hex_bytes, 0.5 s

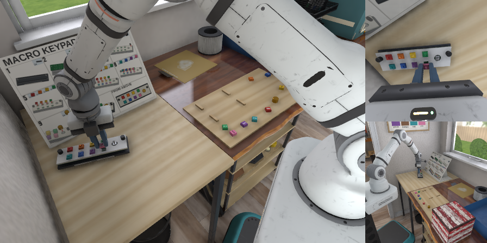R -266 522 452, -1 100 0, 96 1 27, 15. Base. Camera 577, -3 70 72, 100 4 0

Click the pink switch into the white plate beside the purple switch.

7F77FF8B6800800800FFF800800800
